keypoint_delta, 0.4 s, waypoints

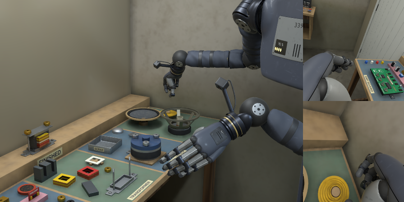R 84 570 1847, -1 100 -1, -27 1 96, 28, tips 16 16 111, 16 75 107, 6 44 74, -10 41 66, -22 39 59. L 60 436 925, -74 60 29, 41 7 91, 96, tips 15 12 123, 21 -106 124, 4 -106 125, -13 -107 122, -28 -104 102. Camera 678, 0 31 95, 100 -1 0

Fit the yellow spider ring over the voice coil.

R497562509504501499502500508t500499498i500501500m501500500r500500501l501500500 L500500500500500500500500500
